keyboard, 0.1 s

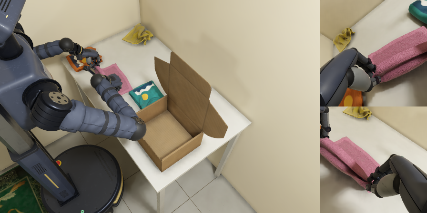R -268 1068 905, -21 96 18, 65 0 76, 2, tips 16 33 126, 21 52 126, 3 49 126, -12 47 121, -28 49 110. L -374 1069 1058, 6 100 -7, -81 1 -58, 1, tips 17 -37 124, 21 -54 126, 4 -52 125, -13 -47 122, -28 -49 110. Base. Camera 1933, 0 81 59, 100 0 0

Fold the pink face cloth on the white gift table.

R> d2 f1 w2 x2 L> d4 f1 w3 k1 x1
